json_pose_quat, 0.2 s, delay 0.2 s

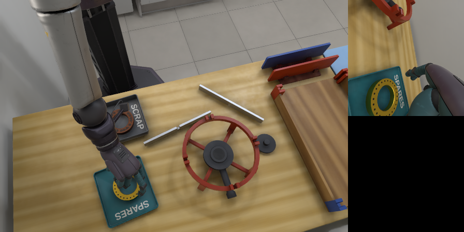R 594 -271 77, 17 -39 -90, 94 35 2, 96, tips 16 -12 123, 23 106 124, 6 106 125, -10 41 66, -21 39 59. Camera 783 -243 807, -33 25 -91, 61 79 0
{"arm": {"position": [0.594, -0.271, 0.077], "rotation": [0.187, 0.558, 0.801, -0.116], "gripper": 0.096, "thumb": [0.016, -0.012, 0.123], "index": [0.023, 0.106, 0.124], "middle": [0.006, 0.106, 0.125], "ring": [-0.010, 0.041, 0.066], "little": [-0.021, 0.039, 0.059]}}

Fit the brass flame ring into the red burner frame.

{"arm": {"position": [0.599, -0.272, 0.076], "rotation": [0.187, 0.560, 0.799, -0.116], "thumb": [0.015, -0.012, 0.124], "middle": [0.006, 0.107, 0.125], "little": [-0.021, 0.040, 0.059]}}
